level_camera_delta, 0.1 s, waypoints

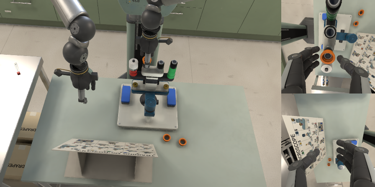R -177 794 504, 0 100 -1, 4 1 100, 45, tips 0 -32 145, 23 31 146, 0 31 146, -23 31 147. L 67 807 704, 0 100 4, -4 4 -100, 49, tips 0 34 145, 23 -31 147, 0 -33 147, -23 -32 147. Base. Camera 1182, 4 84 54, 100 -5 0

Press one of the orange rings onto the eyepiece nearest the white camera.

R500500500500500500501t500500500i500499500m500500501r500500500 L500496499500500500501t500500500i500499500m500500500r500500500 B500500500
